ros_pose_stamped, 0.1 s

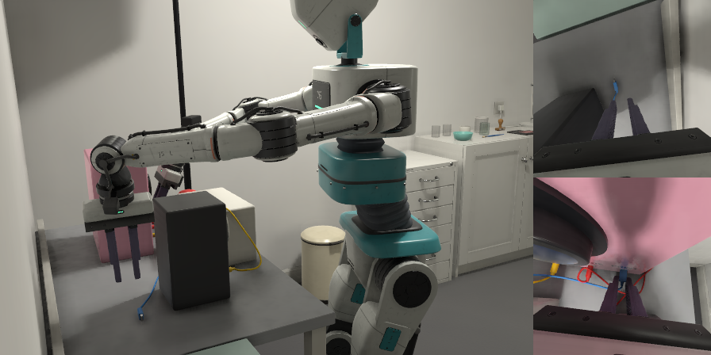R 627 -234 43, 41 11 -90, 27 -96 0, 16. L 621 303 96, 0 -17 -98, 98 19 -3, 26. Base. Camera 444 1314 520, -11 -97 -23, -99 12 -3
right_pose: {position: {x: 0.6275, y: -0.2343, z: 0.0428}, orientation: {x: -0.967, y: -0.132, z: -0.218, w: 0.028}}
right_gripper: {position: 0.0158}
left_pose: {position: {x: 0.6209, y: 0.3027, z: 0.0956}, orientation: {x: 0.632, y: 0.770, z: -0.068, w: 0.056}}
left_gripper: {position: 0.0258}
base: {forward: 0.0000, left: 0.0000, turn_left: 0.000}

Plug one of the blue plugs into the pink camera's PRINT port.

right_pose: {position: {x: 0.6246, y: -0.2344, z: 0.0431}, orientation: {x: -0.967, y: -0.133, z: -0.216, w: 0.029}}
right_gripper: {position: 0.0004}
left_pose: {position: {x: 0.6206, y: 0.3029, z: 0.0959}, orientation: {x: 0.632, y: 0.770, z: -0.067, w: 0.056}}
